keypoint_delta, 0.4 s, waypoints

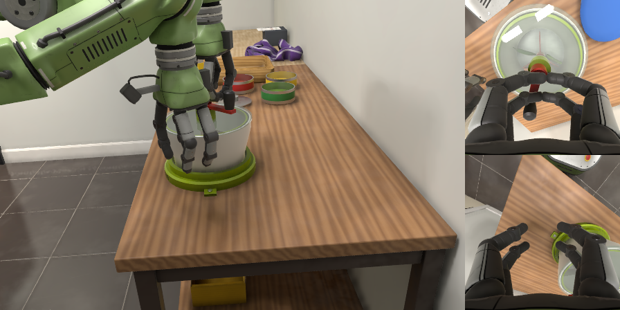R -91 291 602, 0 100 0, -57 0 82, 46, tips 18 -31 146, 18 31 147, -18 31 147, -18 -32 147. L -52 254 769, 1 100 1, 45 -1 89, 0, tips 18 12 127, 18 -3 125, -18 -6 130, -18 6 130. Base. Camera 410, -2 44 90, 100 5 0

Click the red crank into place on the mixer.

R502501500497501503503501496t500499500i500501500m500500500r500500500 L496522499500500498500500498t500499501i500500502m500504497r500496497 B500500500
